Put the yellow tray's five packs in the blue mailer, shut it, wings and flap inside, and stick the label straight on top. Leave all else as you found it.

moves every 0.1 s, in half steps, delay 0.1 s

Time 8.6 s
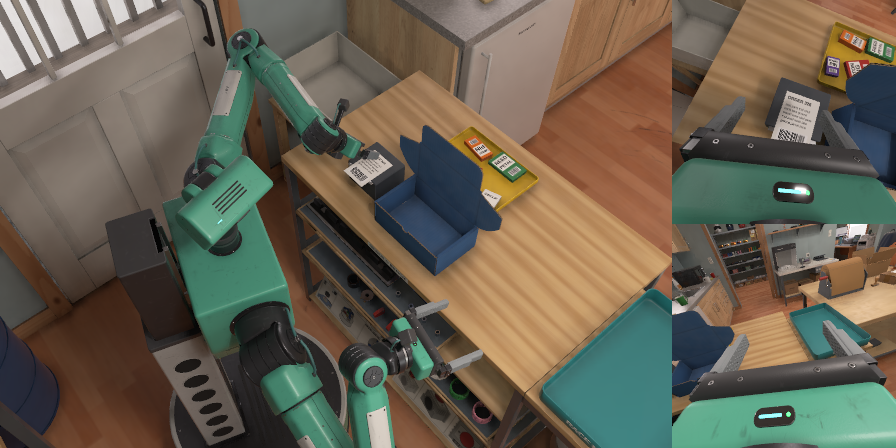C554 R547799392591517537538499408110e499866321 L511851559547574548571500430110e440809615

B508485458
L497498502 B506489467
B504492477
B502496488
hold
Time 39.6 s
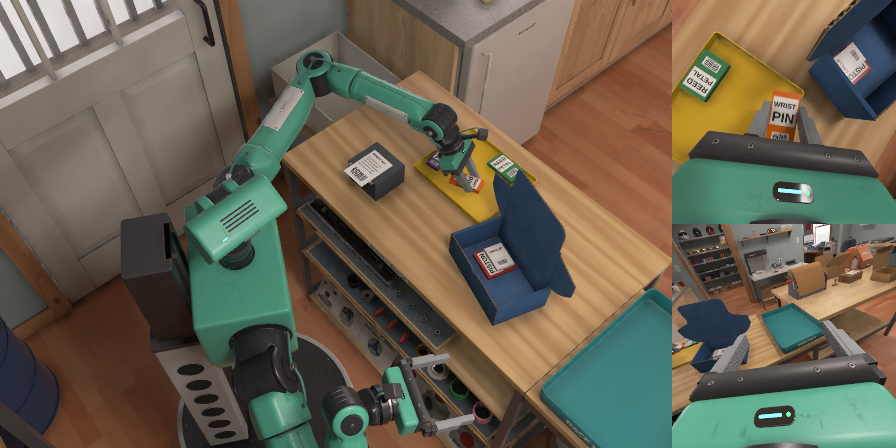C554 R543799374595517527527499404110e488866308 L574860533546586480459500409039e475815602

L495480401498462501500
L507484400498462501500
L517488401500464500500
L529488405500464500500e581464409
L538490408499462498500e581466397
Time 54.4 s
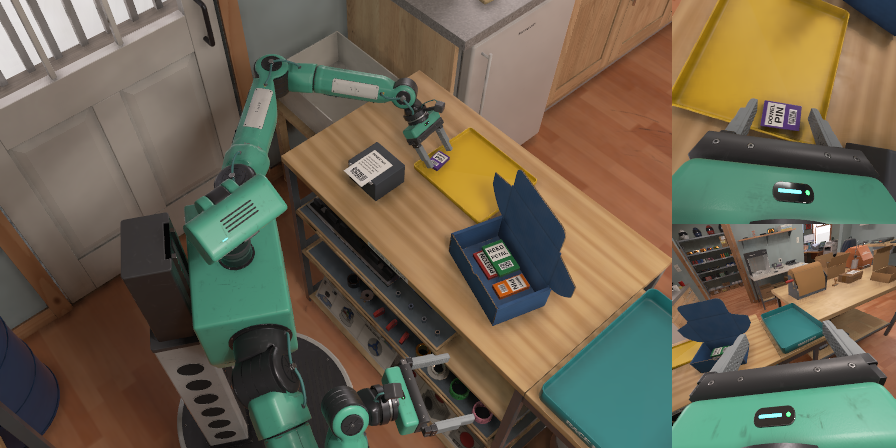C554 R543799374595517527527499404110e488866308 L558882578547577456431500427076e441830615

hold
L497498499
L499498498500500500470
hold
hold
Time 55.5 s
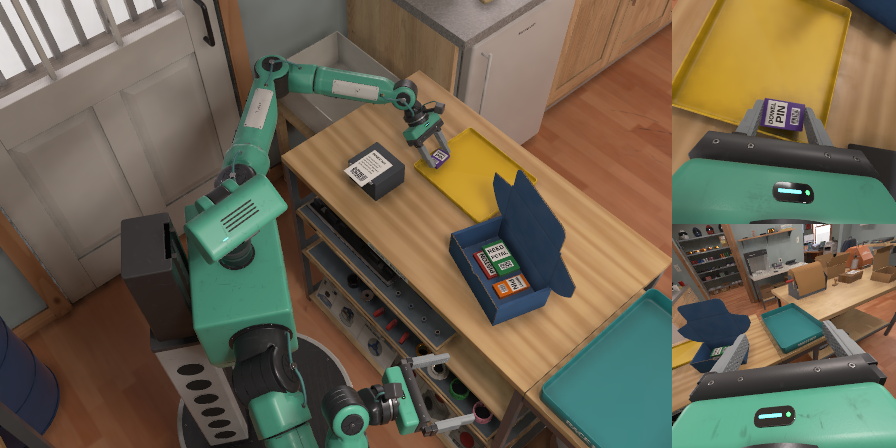C554 R543799374595517527527499404110e488866308 L559875577548577457433500425059e440829615

L518442436500476500500e523474495
L523454418500470500500e535470491
L525466410500468500500e543466489
L524472408499466498500
L525470410499464498500
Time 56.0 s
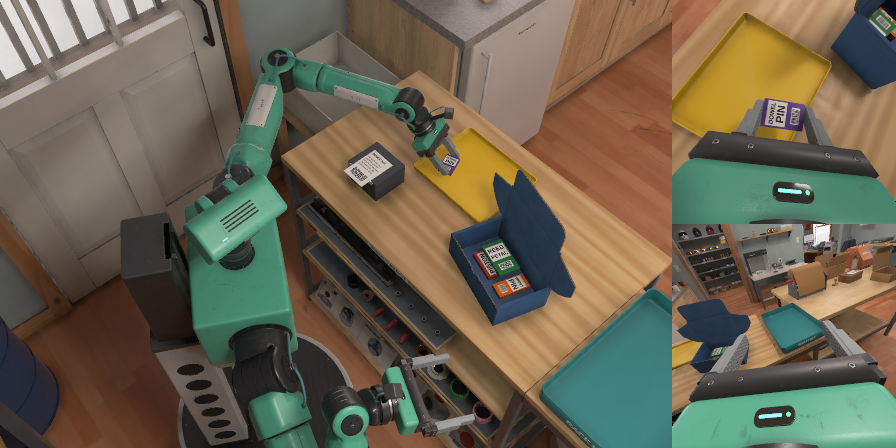C554 R543799374595517527527499404110e488866308 L566865553559576473458501409059e450820613

L525470410498464501500
L524472408498466501500
L525474410500466500500e589458454
L528476410499464498500e594456443
L529478409499464498500e598458431
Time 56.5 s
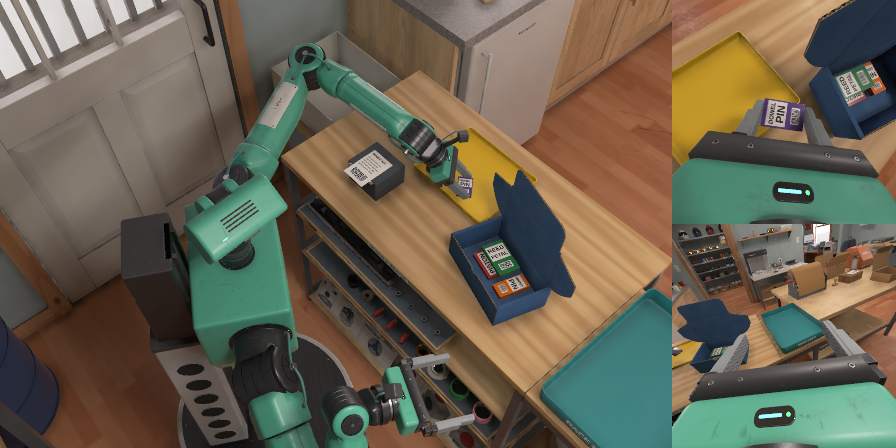C554 R543799374595517527527499404110e488866308 L574858528564576494490500400059e473810602

L532482410500464500500e601462420
L536486412500464500500e600468411
L538492411499464498500e596474402
L540500414499466498500e590482393
L540504419500466500500e582490392
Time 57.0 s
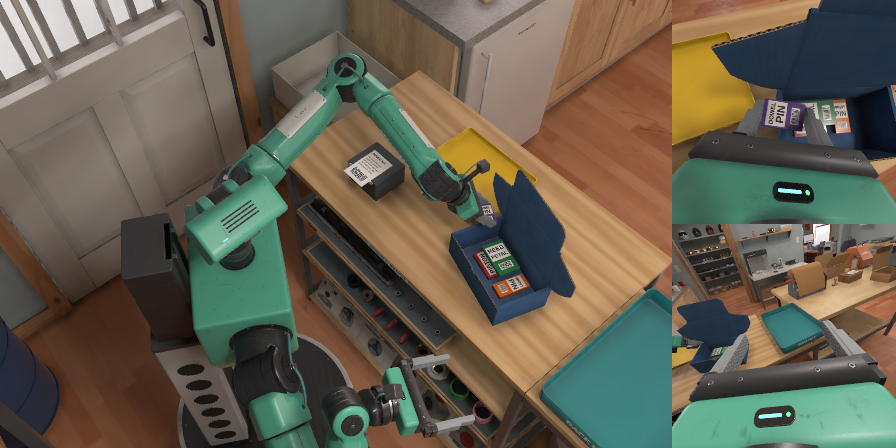C554 R543799374595517527527499404110e488866308 L584856506563576513521500402059e499801576

L536502431500472500500e565494402
L528502448499478498500
L512500475499488498500
L501498494
hold
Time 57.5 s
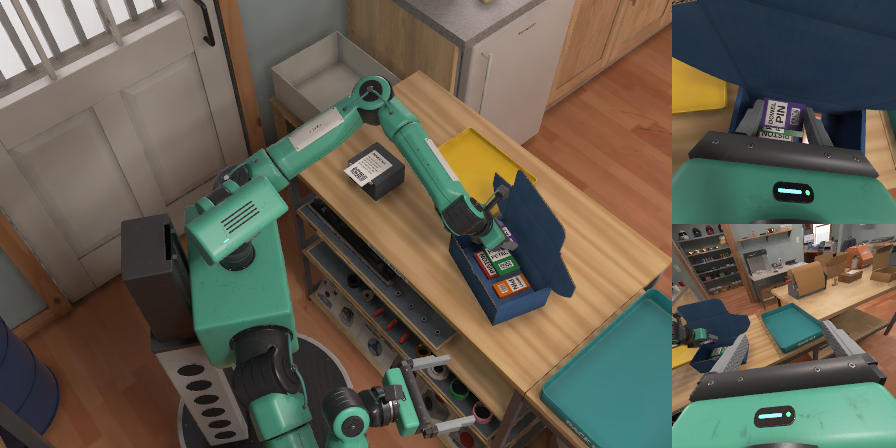C554 R543799374595517527527499404110e488866308 L590857495560576524537500407059e510800560

L497498502
L497502499
L498522501
L498544504
L499558506
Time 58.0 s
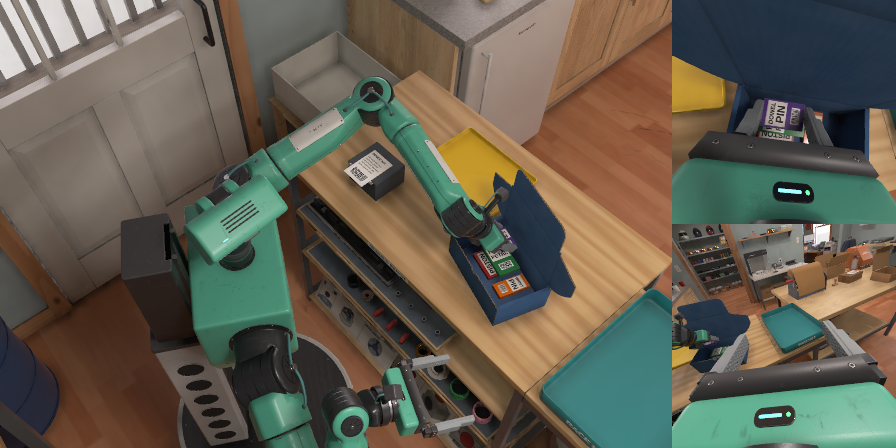C554 R543799374595517527527499404110e488866308 L590862495560576524537500407059e511803560

L498562504
L498550501
L498534501
L497514502
L496504501500500500510
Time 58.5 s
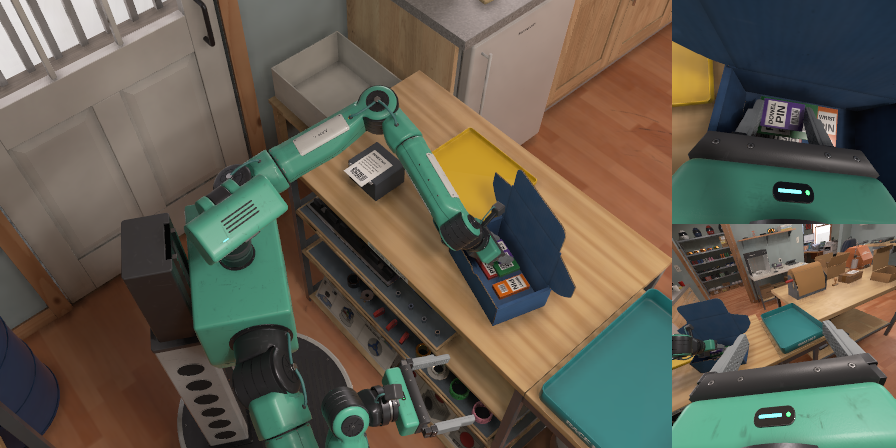C554 R543799374595517527527499404110e488866308 L590874495560576524537500407059e513810561

L498498501
hold
hold
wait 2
R510504520497490502460 L497466502e495478496
R526510540492480503460 L496434501500500500460
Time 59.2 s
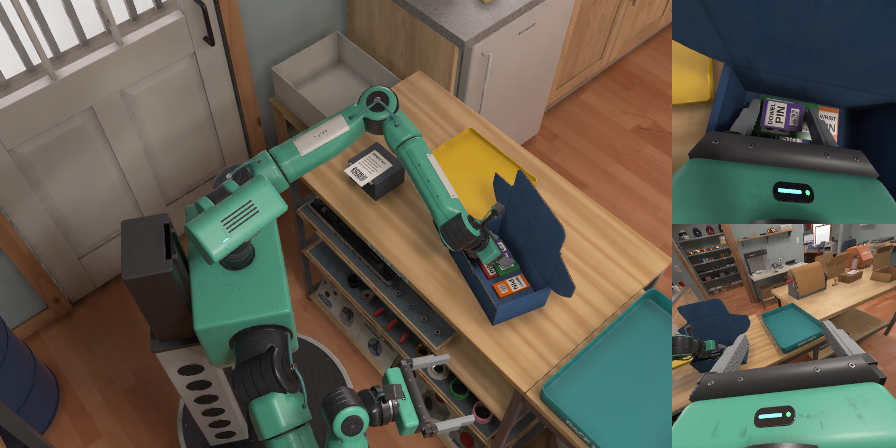C554 R544799374594518528528499404109e488866308 L590874495560577524537500407069e512808560

R537512553489472505460 L496414498500506500460
R541514559487466506460 L496410498500512500460
R543516563487466506468 L496424498500522500460
R542518564487466506500 L497446495500532500471
R540516562487464506500 L496456493500536500500
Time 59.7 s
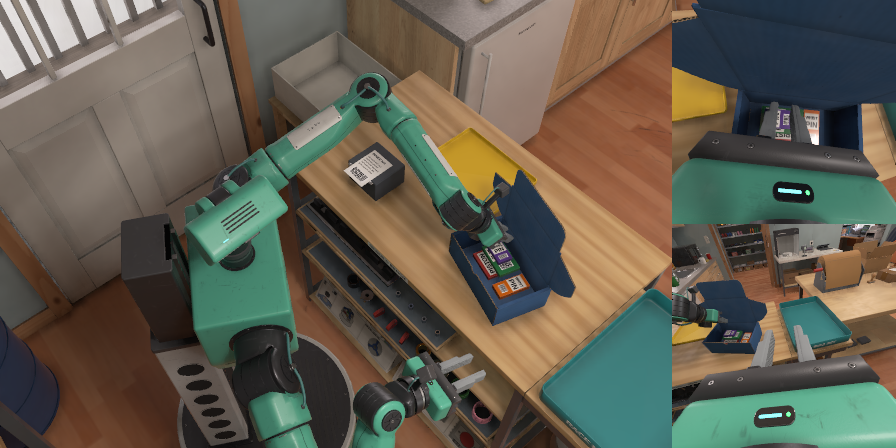C554 R555804389582527550554491416027e489858305 L590852494563576516524500403000e507799565

R542516561487464506500e540478514 L495456492500536500500e479488526
R542516561489466505500 L493456490500536500500
R542518561490466507500 L493458490500536500500
R541518559488464508500 L495456492500536500500
R539516560487464506500 L495456492500536500500
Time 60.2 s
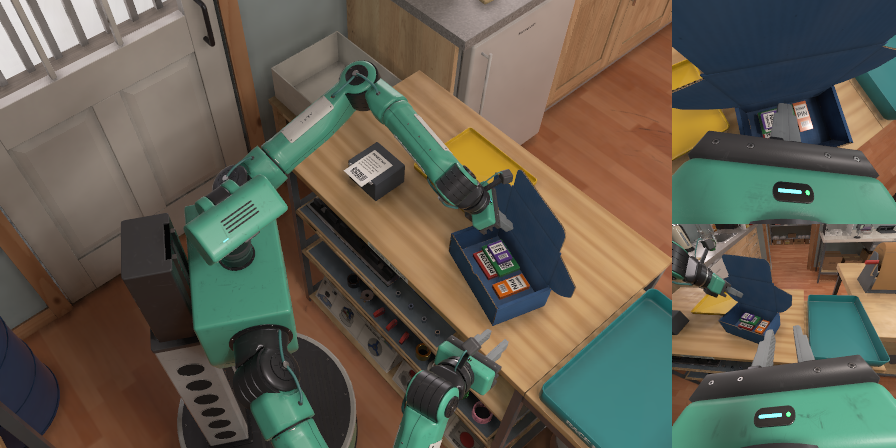C554 R568809406560539570579487440027e505856315 L589841491564577494490501401000e501797572

R539516560487466506500 L493456493498536501500
R538516559487466506500 L492456491497536499500
R539516556487466506500 L493456493499536498500
R539518556487468506500 L490456492500536500500
R537518557487468506500 L490458492500536500500
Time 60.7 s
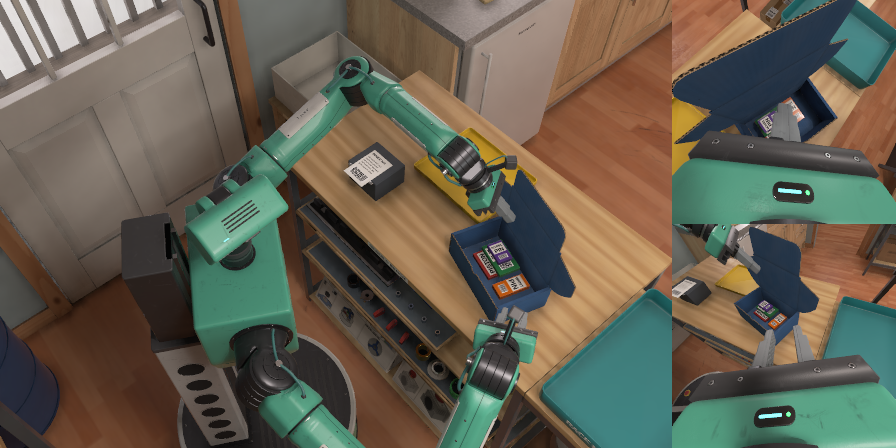C554 R579814421531552580595487471027e525856333 L588829488558576472457500410000e499799576

R539516556487466506500 L490458492500536500500
R538516554487466506500 L490456492500536500500e505504497
R539516553487468506500 L490456492500536500500
R539516553487468506500 L490456492500536500500
R538516551487466506500 L490458492500536500500
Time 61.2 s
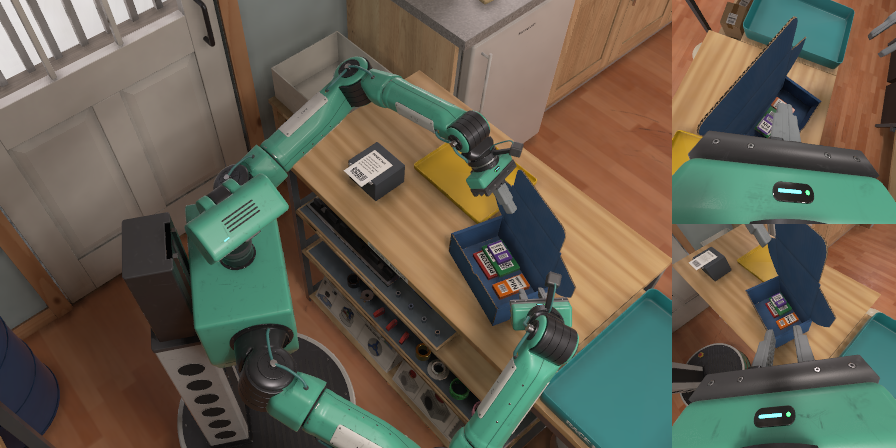C554 R591820436502562578600492504027e539849354 L586817486545577454429500430000e500800576

R541516552487466506500 L488456493500536500500
R544518553489468505500 L491456494500534500500
R553520552491474504500e529432588 L507460500500532500500
R565520548492480503500 L526466507500530500500
R567518537496490501500 L554478520500520500500
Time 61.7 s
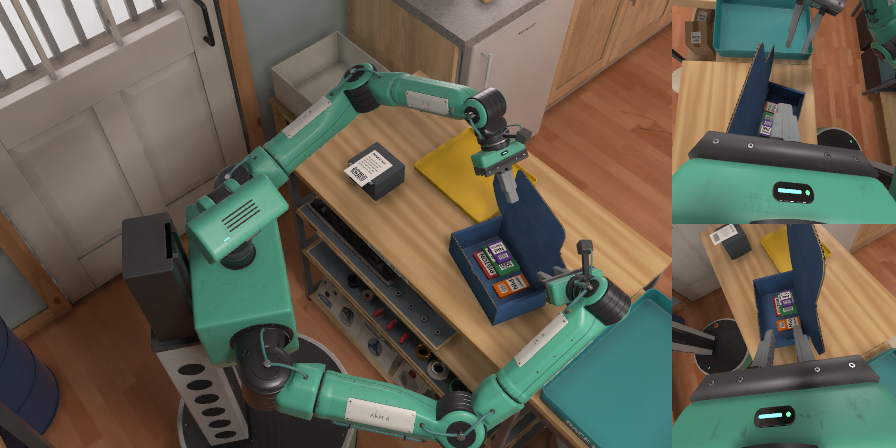C554 R605825451476570568594499535027e548833380 L587806485528577442410500457000e505801568

R559518528497498499500 L577492531500508500500
R535510513 L577500531
R509502503 L561502524501500497500
L532500513
R496498498 L509500503
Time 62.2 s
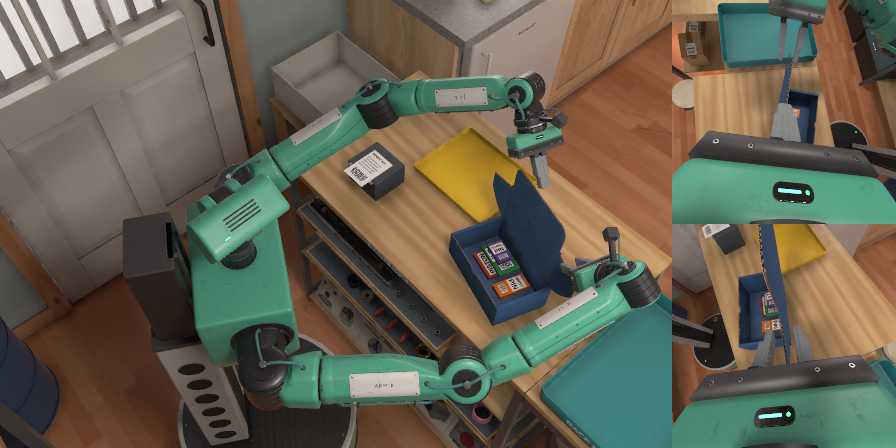C554 R616829456473570566593500537027e549825391 L605805492523576440407500464000e512801555

hold
hold
hold
hold
R494498499
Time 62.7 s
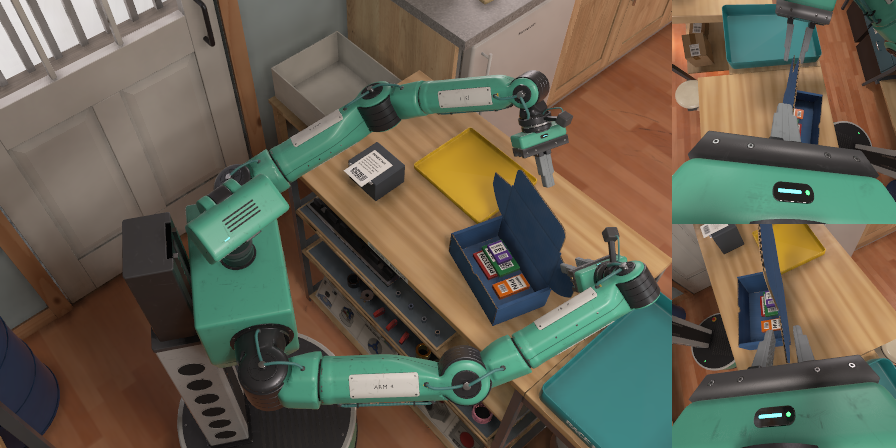C554 R616829456474571566593500537027e549825391 L606805492524576440407500463000e512801555

R493496500
hold
R494498499
hold
hold
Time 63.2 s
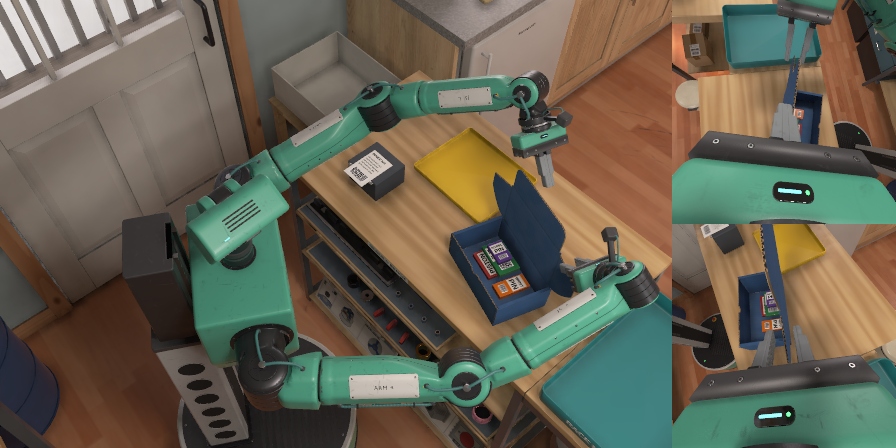C554 R615828456474571566593500537027e549826390 L606805492524576440407501463000e512801555

R489516509 L499520498
R483534521499500503500 L499544498
R480544532 L497552499
R480544542500500500500 L494546499
R479538540 L493526500
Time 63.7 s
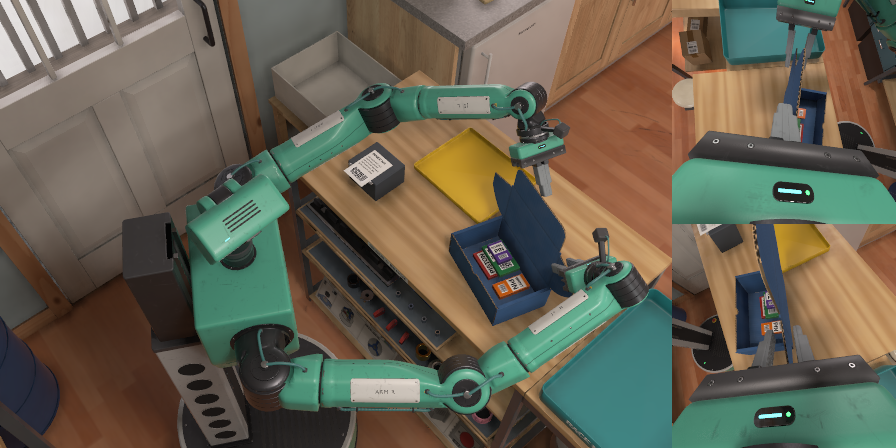C554 R612839464473571565593501537027e549835389 L605816492524577440407500463000e512807559

R482528531 L494506499
R488516515
hold
L497498499
R497498499500500500472
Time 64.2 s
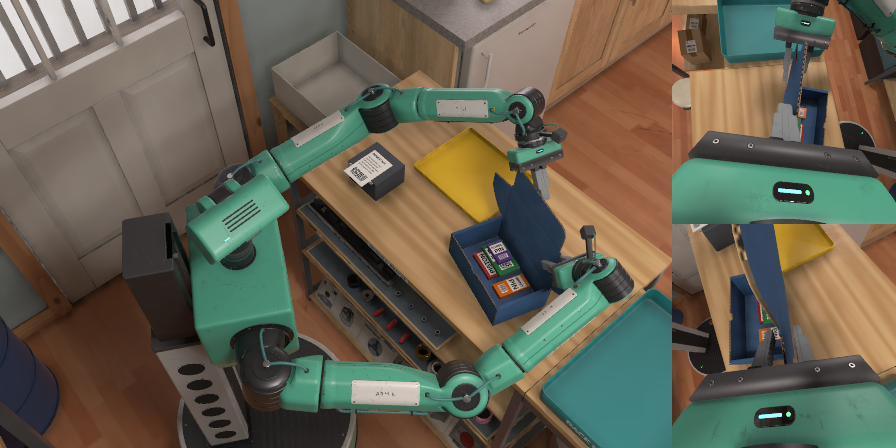C554 R610842467473571566593501537027e549839389 L605816492524576440407501463000e512807560

hold
hold
hold
hold
hold
L476498492
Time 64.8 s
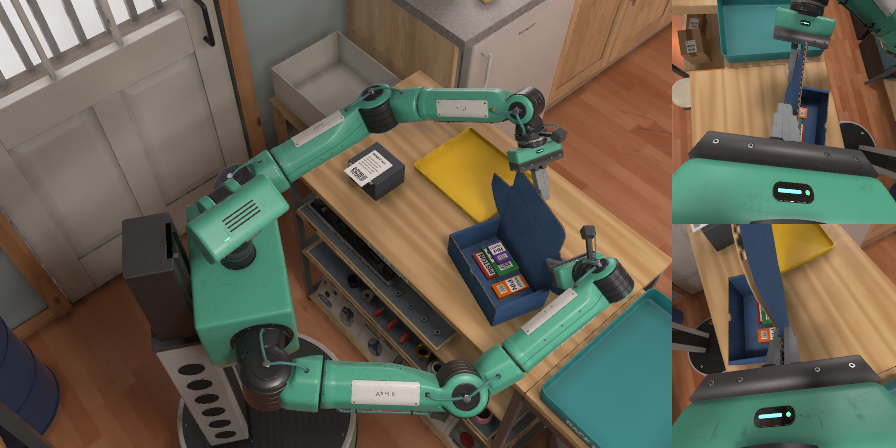C554 R610842467473571566593501537002e549839389 L605816491524576440407500463000e512807560

L456498483
L445508481e484506534
L441524479e482512538
L446544480e486522533
L460562486e490530528
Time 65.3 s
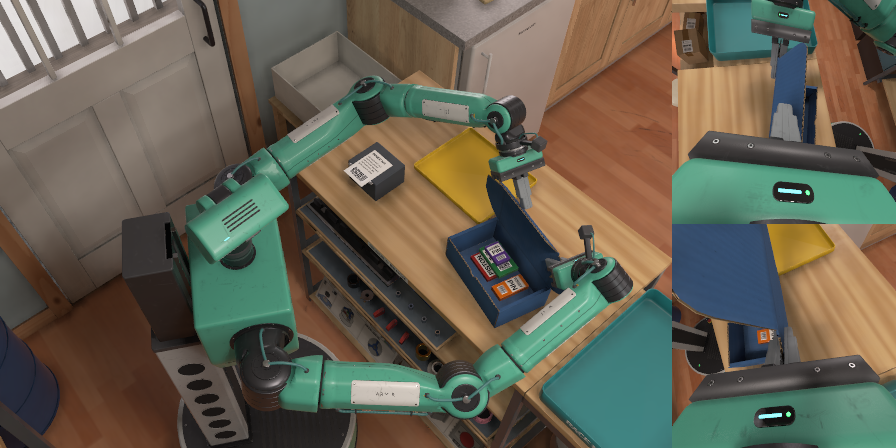C554 R610842467474571566593499538003e549839389 L592821486525576440407501463000e507810570

L480570494
L494572502
L507564507
L512548507
L501512502
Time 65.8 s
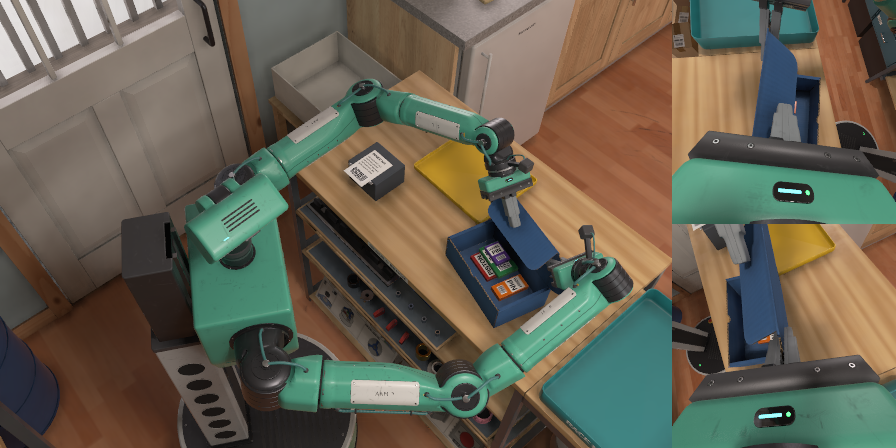C554 R610842467473571565593501538003e549838389 L592836486525576440407501463000e506817574

L485474495
L484442501
R496498498500500500525 L492430513503500501528
L495434537508500505500
L494448561517500508500
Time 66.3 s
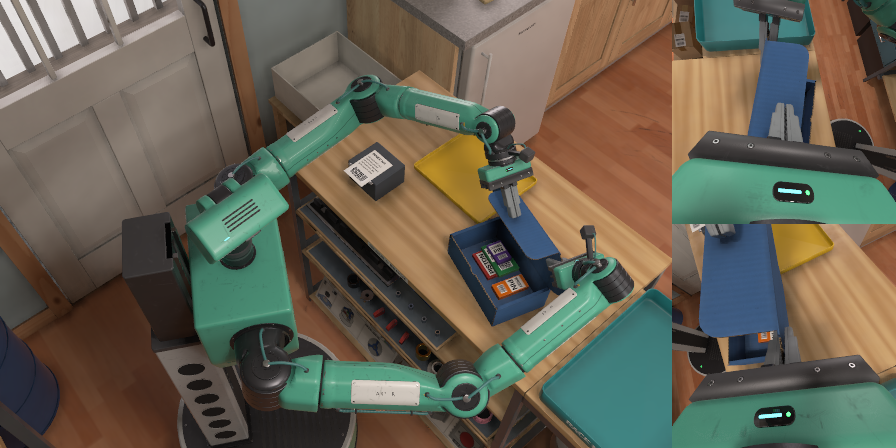C554 R610842467473571566593501537027e549838389 L589821492523579444407500463028e505810573

L489470581524500511500
L482488593529500512500
L482500600532500513500
R498498497499500498500 L482506600529500512500
R503498486490500495500 L489526593523500509500e485492514
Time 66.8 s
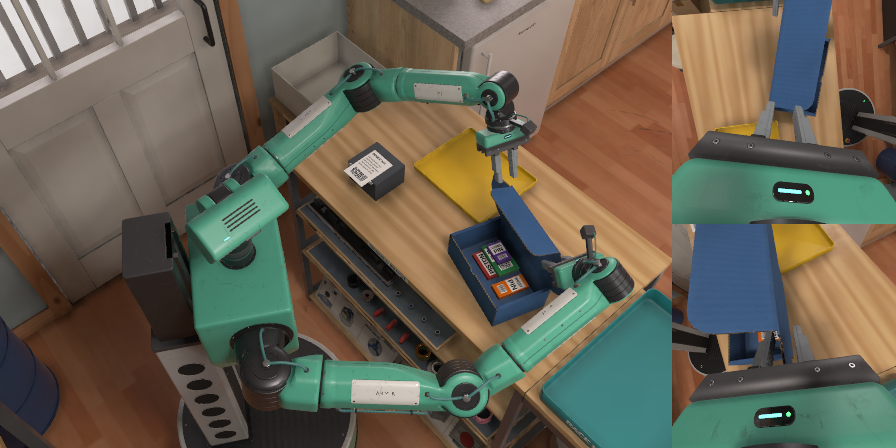C554 R610842466474572565593501537027e549838389 L585820518513593466407499463028e501802575

R509496473480500491500 L496546582516500506500
R512494464472500490500 L501550564
R514494455468500487500 L502544544
R514494452465500487500 L500526522
R515494450465500487500
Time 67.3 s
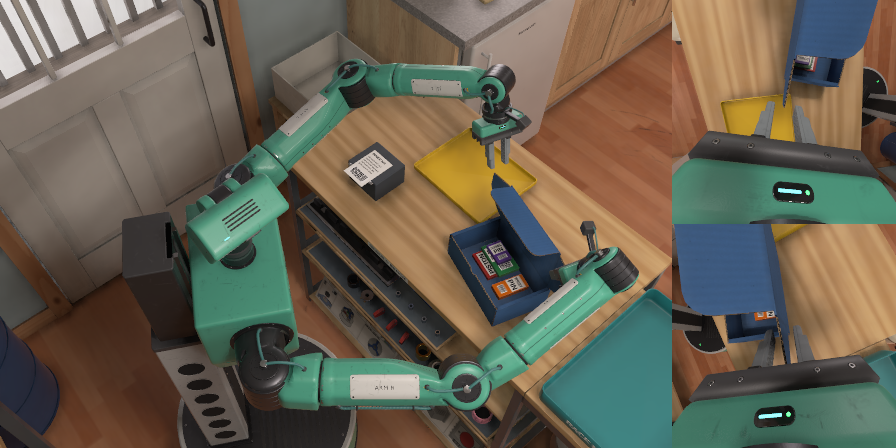C554 R615841455483589541593501537027e549828389 L586831531511595470407499463028e497806581

R512494459471498488500
R509496466477500491500
R504496481487500494500
hold
hold
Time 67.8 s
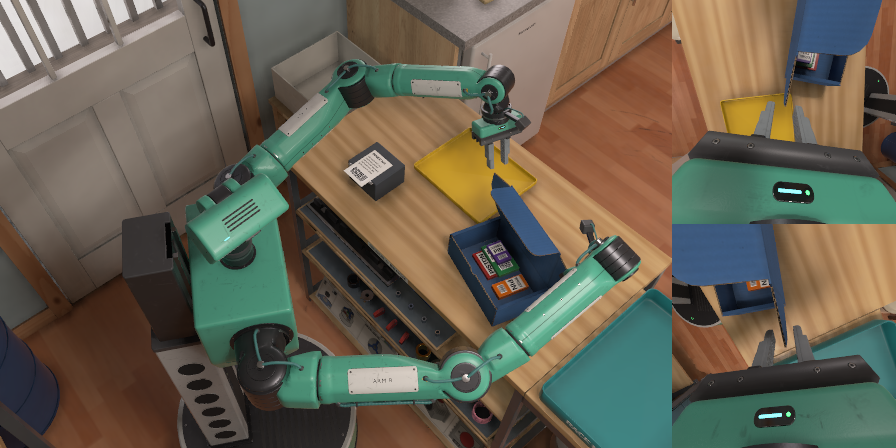C554 R617840450488595528593501537027e548823390 L586831530511595471407499463028e497806581

hold
hold
L498498497
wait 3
R494500499 L495518489
R493500497 L495538482501498502500
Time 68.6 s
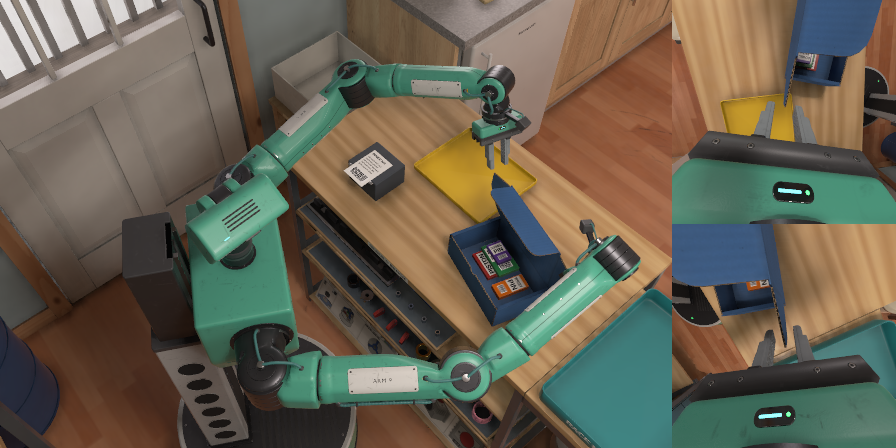C554 R617841450488595528593501537027e548823390 L586833529511595471407499463028e498807581

R495498496499500503500 L500544481
L502540484
R497498499500500500500 L499524491
hold
hold
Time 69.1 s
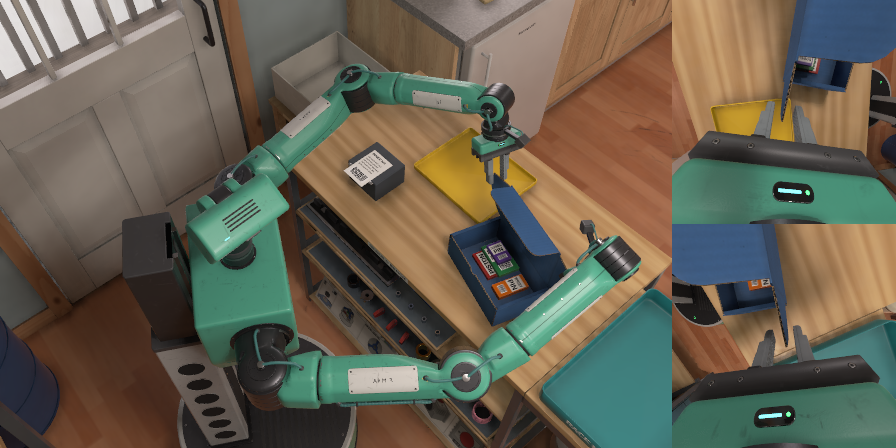C554 R617841449487595528593502537027e548823390 L586841526510595471407499462028e498810582

R496498498500500500472 L497496499500500500472
hold
hold
hold
hold
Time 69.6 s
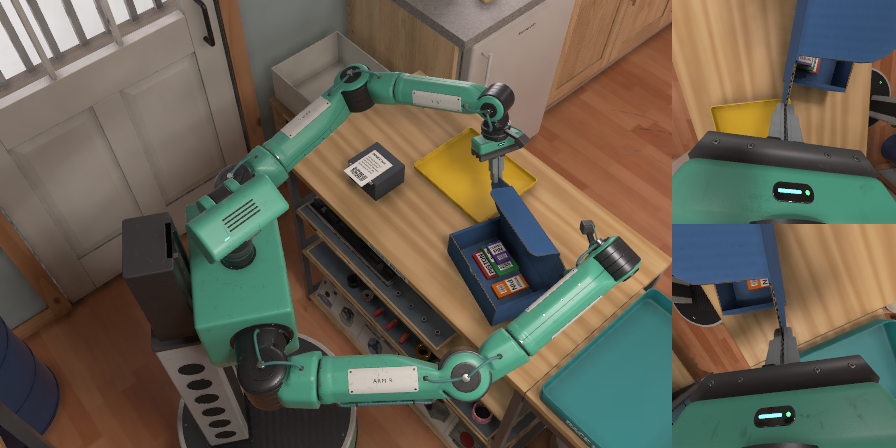C554 R617841449487595528593502537002e548823390 L586841526510595471407498462002e498810581

hold
R491498497500508500500 L493498497500492500500
R485498495499518498500e498504471 L488498493499482498500
R481498496501526497500 L483498489501472497500
R478498495499532498500 L481498489501466497500
R476498496499536498500 L480498487499464498500
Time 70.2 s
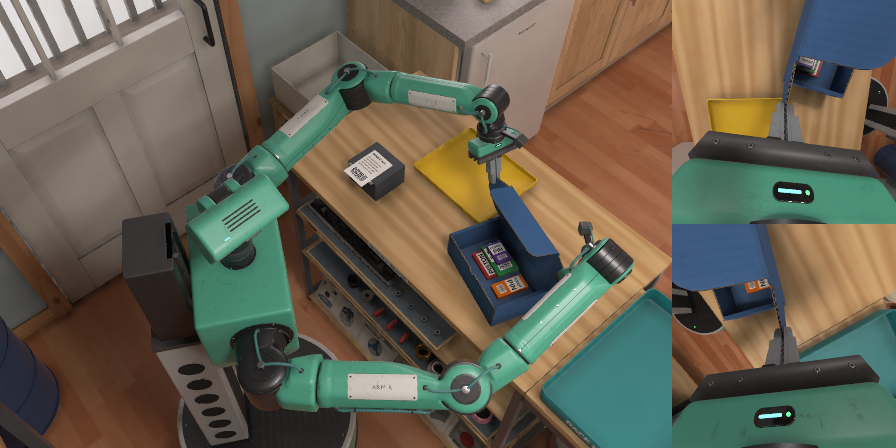C554 R614841448493595530598500522002e548826380 L584841525516595474415500448002e495809585

R475500498499538498500 L481500486499464498500
R476500499500538500500 L482500483501462497500
R477500501500538500500 L482500483501462497500e492486503
R475500502499538498500 L484500482499462498500e494482499
R476500504499538498500 L485500481499464498500
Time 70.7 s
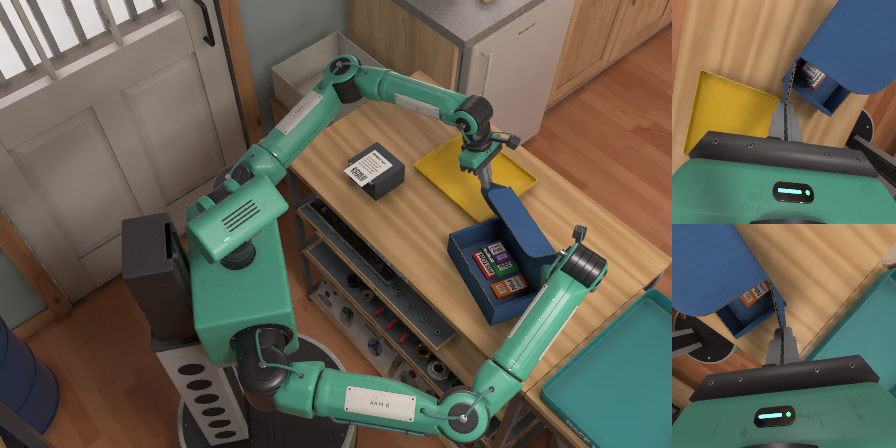C554 R608841448506595532599499485002e546830369 L579841521526595482439502421002e491805587

R477500505500536500500 L487500480501464497500
R476500506500536500500 L486500478499462498500
R477500508500536500500 L489500479498464497500
R478500510500536500500 L490500478501464497500
R479500511500536500500 L492500477499464498500
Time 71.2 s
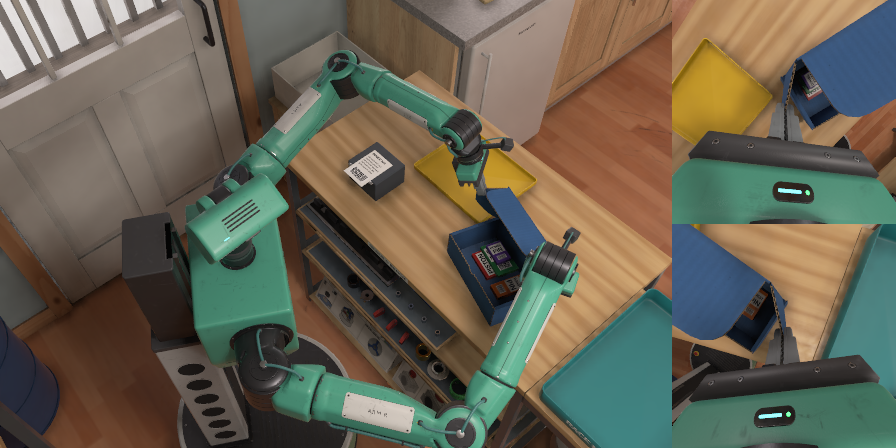C554 R602841449519594529587498451002e545832365 L576841516533594493471503404002e492801584

R479500511502536499500 L492500477498464497500
R478500514502536499500 L492502477498464494500
R478502514502536496500 L492502474500464493500
R478502514504536495500 L494504476500466493500
R478502514505534497500 L495504474499466491500e515482471
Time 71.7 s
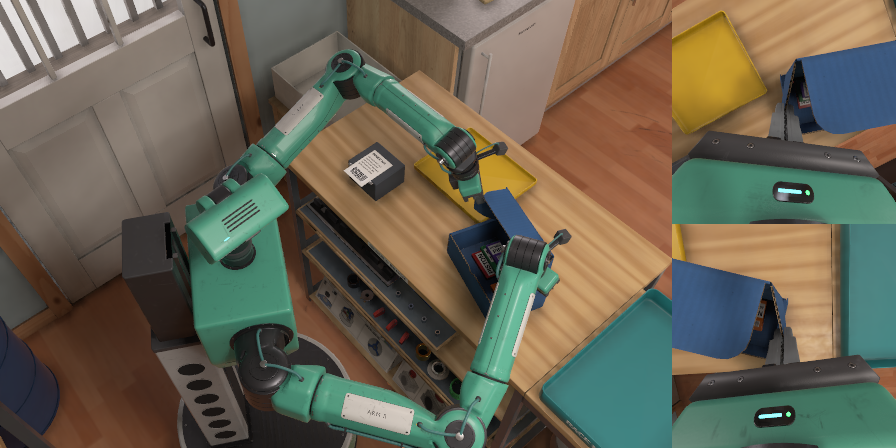C554 R597842452531592523564497423002e544832364 L574842510538592505508503400002e495796579

R480504518507534496500 L495504474499466491500
R482504516506532494500 L495506474500468488500
R480508513510528489500 L494510476501472483500
R477514508512522482500 L490516478504478476500
R475520502512512475500 L484522482508488471500
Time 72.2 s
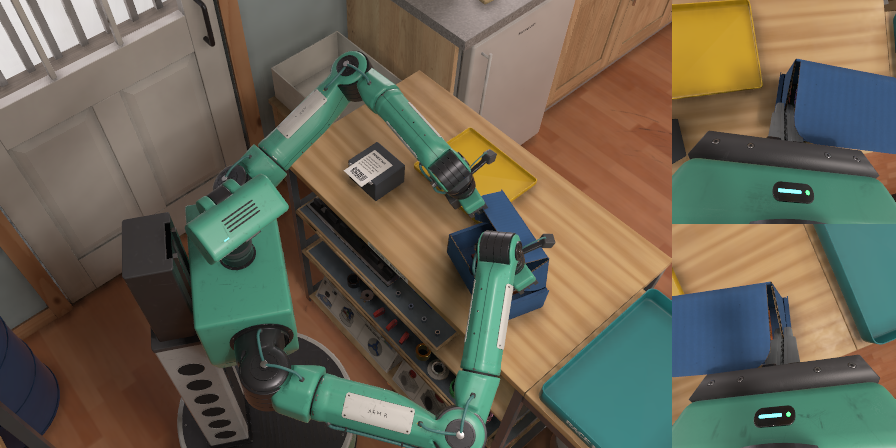C554 R592845456549585519534501406002e544835363 L573845504548585520541499409002e498792572

R476524499514504470500 L480526484513494468500
R477528498513500468500 L480530487514498467500
R479530497513498468500 L481532489514502467500
R482532498513498468500 L485534491515502469500
R484532498511496469500 L487532492516502470500e523508473
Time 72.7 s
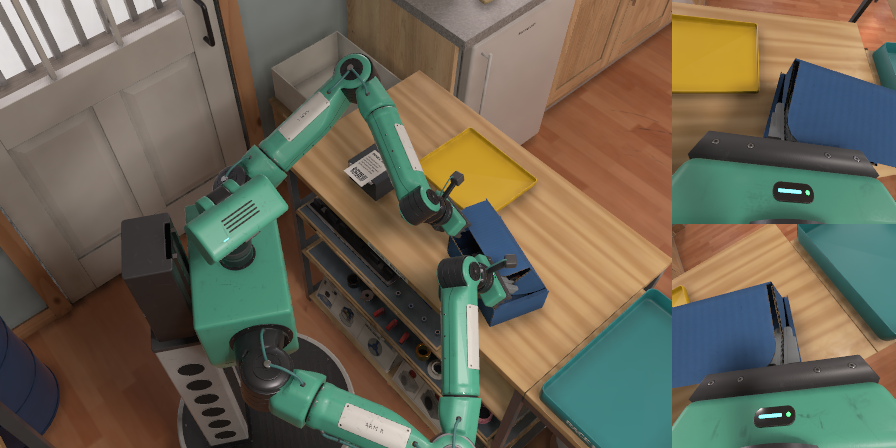C554 R587852454571565526531504405002e539846351 L568852502570565530543496410002e501793569

R487526499508496476500 L491526494514502477500e521508477
R491518501506496484500 L494520494509502485500e517508482
R493510504 L496510498505502492500
L499504498
hold
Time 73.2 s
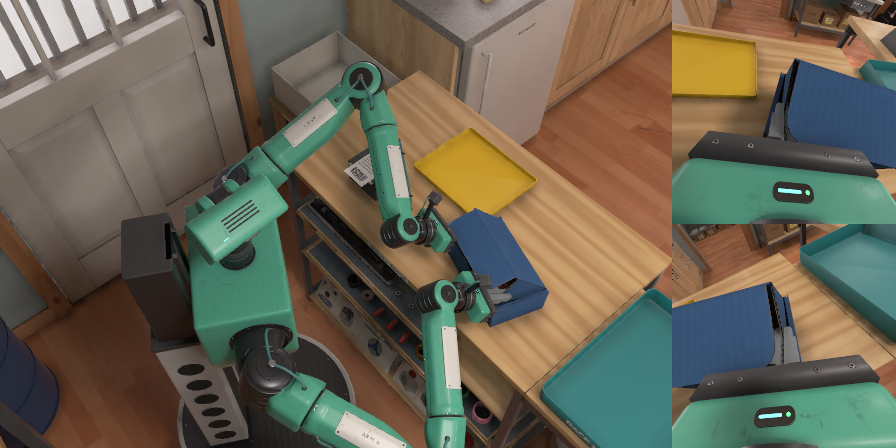C554 R585857454582549530532505405002e535852347 L567857501580549534542494410002e504794566

R496502505498496501500
hold
hold
R495500503498496501512
hold
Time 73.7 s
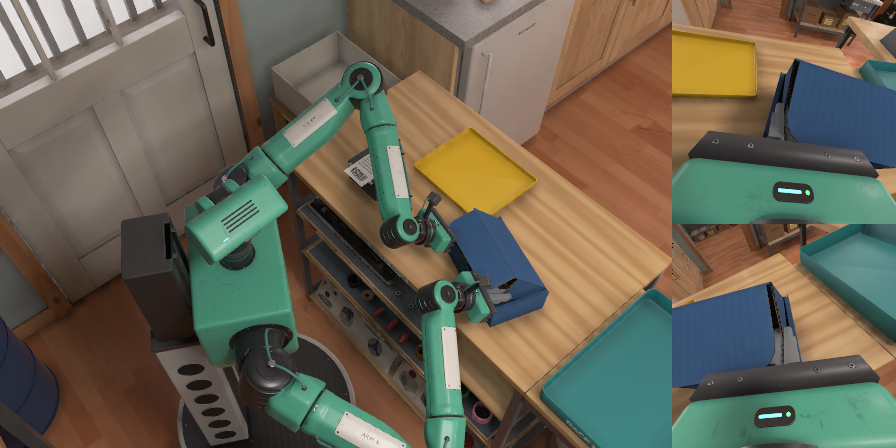C554 R584857454581549531533505406014e535852347 L567857501580549534542494409002e504794565

R498500501498498501500
hold
R497496499
R479484490
R463472476
R476474451
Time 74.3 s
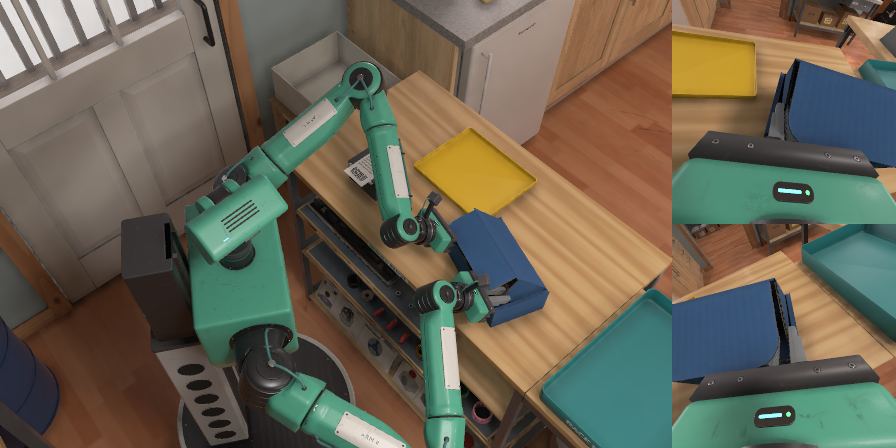C554 R582855452581550531534504406014e534851345 L567857501580549534542494409002e504794565

R501484435499498503486
R519488452498488508500
R530490483498476516500
R530488506498468518500
R526486514498468518500 L499502503501500502500
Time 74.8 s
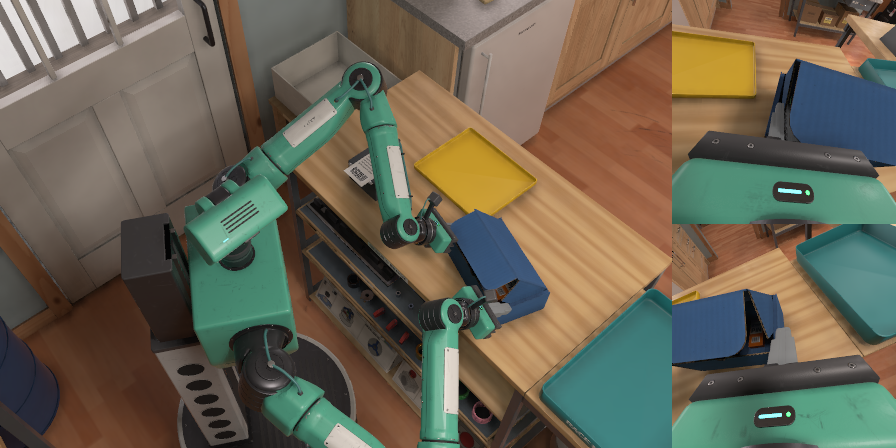C554 R585851443570558542547507412000e527846333 L567857500580550534542495409002e504794565

R523486516499468520500
R522486519499468520500
R521486517500468519500
R523484516500466519500
R521484515500466519500
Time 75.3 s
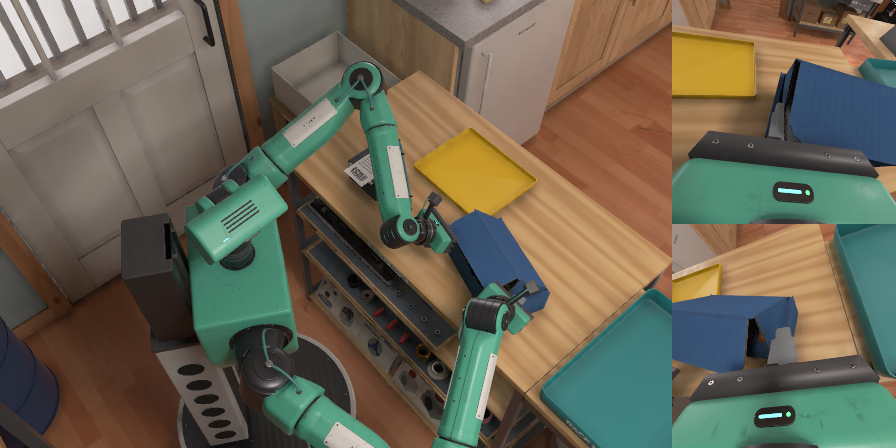C554 R592847447542569559570517431000e531843337 L567857500580549534542495409002e504794565

R520486516498468518500
R520486516498468518500
R520484516498468518500
R520484513498468518500
R520484513499468520500
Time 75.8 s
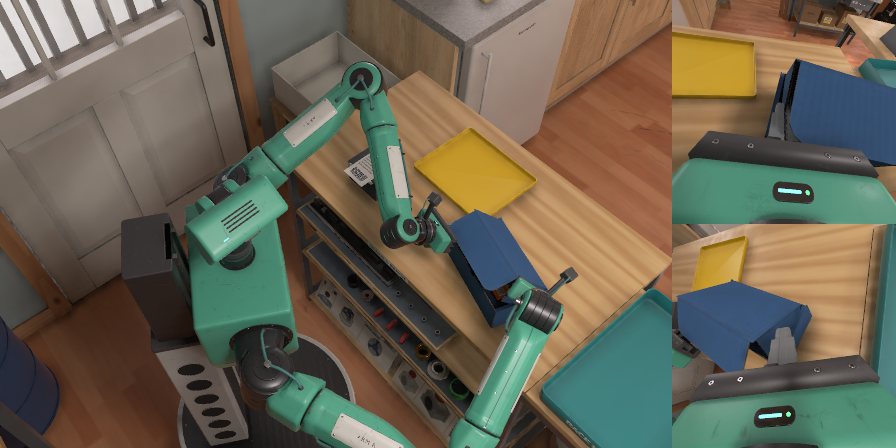C554 R599844451509575566584530454000e539840350 L567857500580549534542495409002e504794565

R522484512499468520500
R520486516498470518500
R510490534498472516500
R497498554500474514500
R481510577498484508500
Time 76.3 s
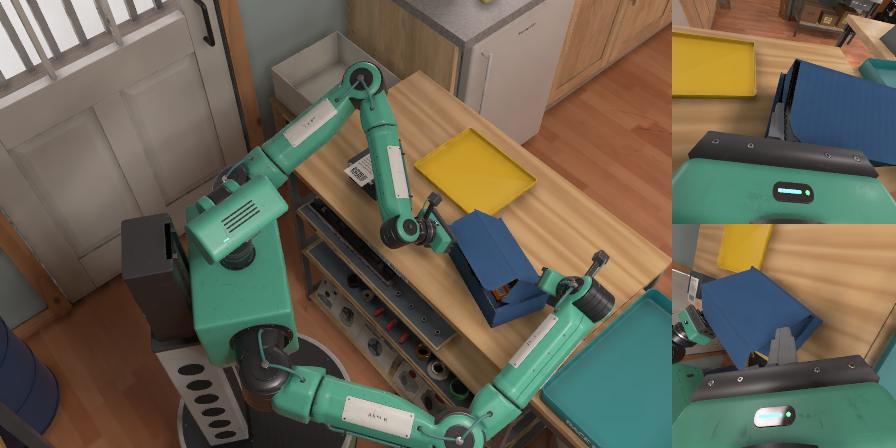C554 R603841457480574564587544477000e546835371 L567857500580549534542495409002e504794565

R466520591
R459526584500500500500
R462524566500500500500
R467520538
R474516515
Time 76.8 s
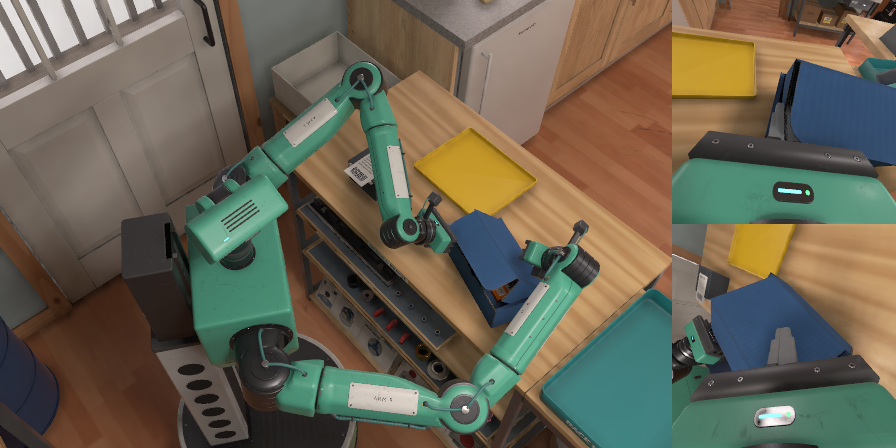C554 R594847477475574562587546481000e548839380 L567857500580549534541495409002e504794565

R487508502
R493504500
R494504502
hold
L498498501500500500500
hold
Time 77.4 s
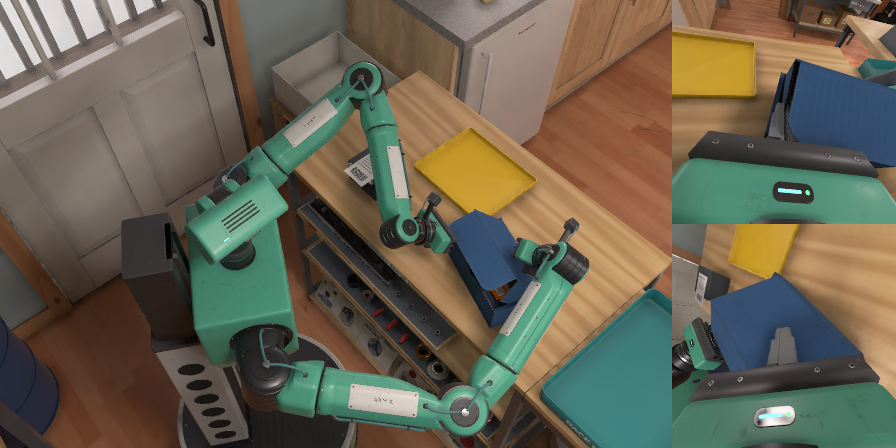C554 R592848478475574562587546480000e548840379 L566857500580549534541495409002e504794565

hold
hold
L498498501500500500500
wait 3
L497498499500500500512
hold
hold
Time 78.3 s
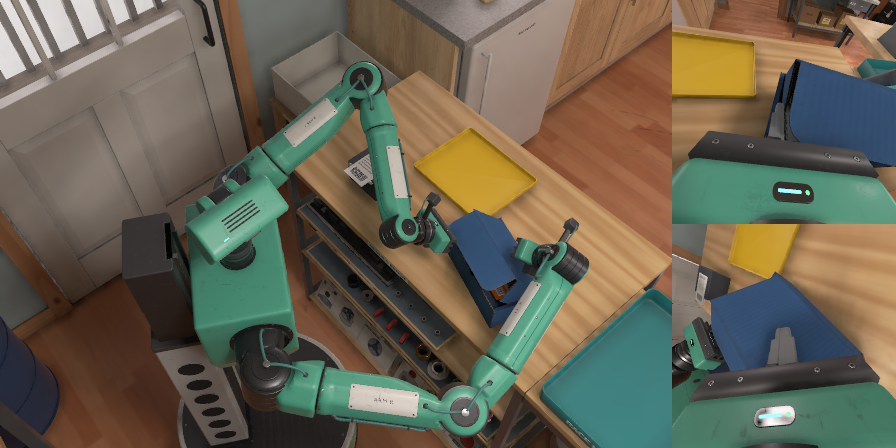C554 R592848478475574562587546481000e548840379 L566857500581549533541494409014e504794566

L485490495502498503500
L465478490
L441464479
L425452470500500500486e492464481
L432452468501506502500e487462484
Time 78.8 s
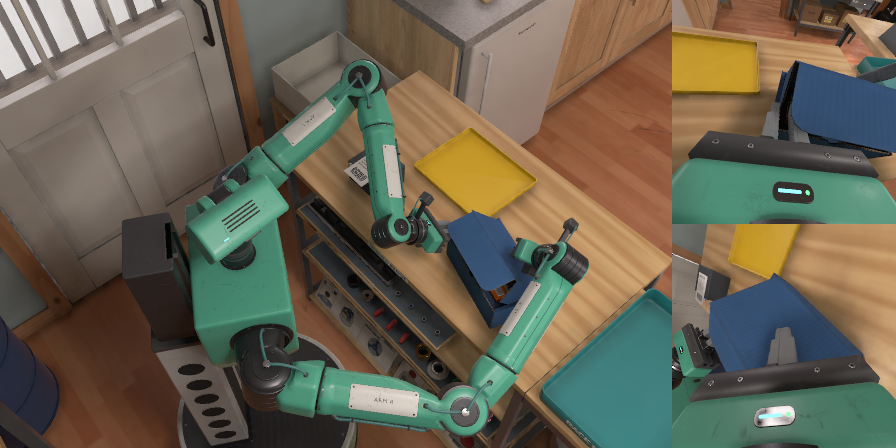C554 R592848478475574562587546481000e548840379 L555850496580550534541496409003e502788563

L448460472502514503500e482472502
L472472480501524504500e476488523
L496482486501532504500e471500543
L506488491502536506500e468508554
L508488490502538506500
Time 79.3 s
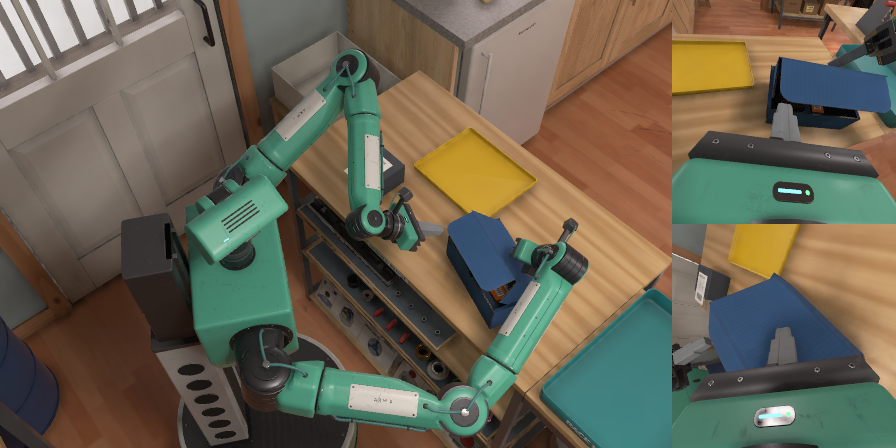C554 R592848478475574562587546481000e548840379 L549844491583552518522498402000e495785570

L507488488502538506500
L507488488502538506500
L507488488502538506500
L505488490503538508500e465514542
L507488488503536508500e469512537
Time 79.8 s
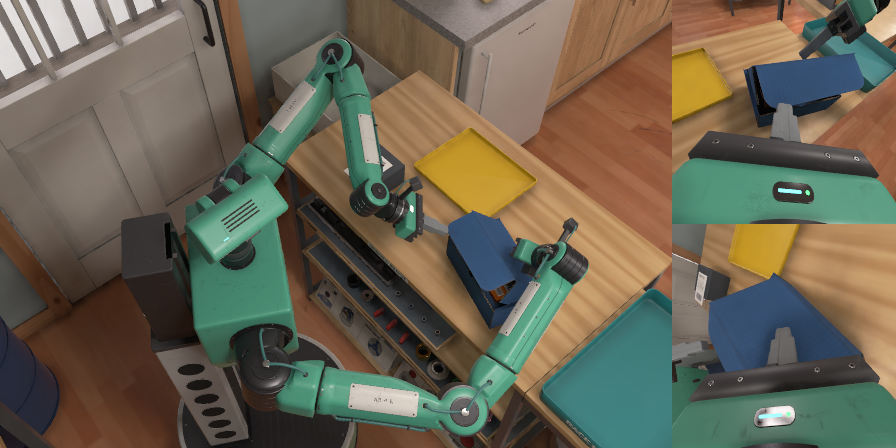C554 R592849478475574562587546481000e548840379 L551840488580558486482501402000e486789583

L509486485502536506500e476514530
L529486467501530504500e504506499
L558484443499518503500e540494459
L568486432e556490440
L557488441e551494443
